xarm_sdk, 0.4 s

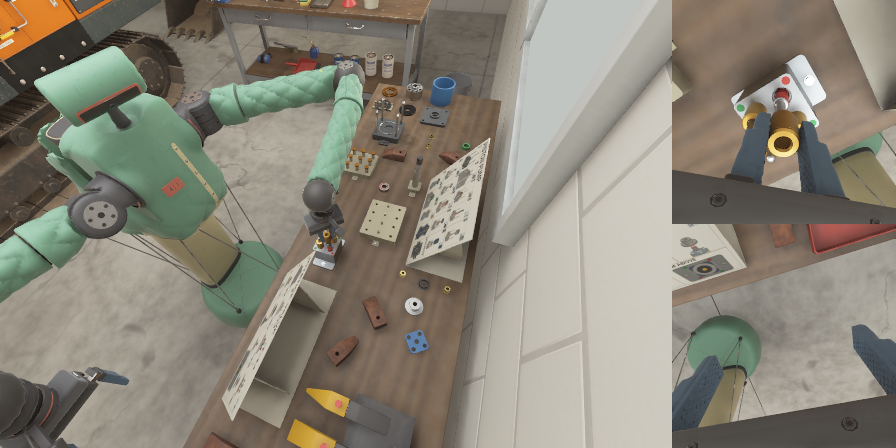R 507 -580 359, 0 0 -100, 0 -100 0, 110. L 665 34 157, 0 0 -100, -67 -74 0, 24. Base. Camera 968 -386 984, -30 48 -83, 90 42 -8
right.set_servo_cartesian([506.6, -580.2, 358.9, -179.8, 0.2, 0.0])
right.set_gripper_position(850)
left.set_servo_cartesian([665.3, 34.1, 156.8, 179.8, 0.1, -41.9])
left.set_gripper_position(186)
base.move(0.0, 0.0, 0.0)

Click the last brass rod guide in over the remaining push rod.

right.set_servo_cartesian([506.6, -579.8, 359.0, -179.8, 0.2, 0.0])
left.set_servo_cartesian([666.5, 34.5, 122.2, 179.8, 0.0, -41.9])
left.set_gripper_position(0)
base.move(0.0, 0.1, 0.0)
